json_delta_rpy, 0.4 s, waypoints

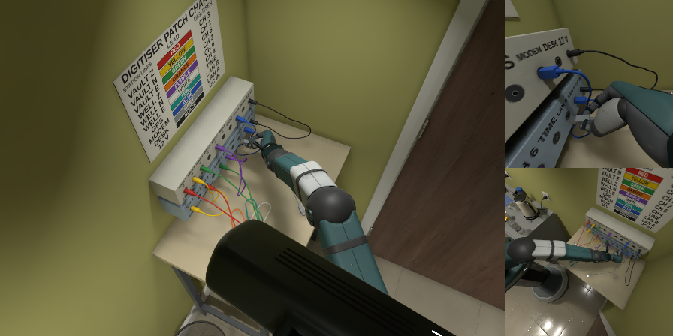R 608 591 988, 0 79 -61, 99 -7 -10, 1, tips 11 36 124, 16 58 126, 7 46 63. Base. Camera -100 179 2004, 49 29 -82, 45 -89 -4

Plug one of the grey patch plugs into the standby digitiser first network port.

{"arm": {"position": {"x": 7.7, "y": -0.5, "z": 0.1}, "rotation": {"roll": -0.1, "pitch": 0.1, "yaw": -0.4}, "grip": 0.00, "thumb": {"thumb_x": 4.8, "thumb_y": 15.1, "thumb_z": -5.1}, "index": {"index_x": 2.3, "index_y": -16.0, "index_z": -6.0}, "middle": {"middle_x": 0.0, "middle_y": 0.0, "middle_z": -1.0}}}
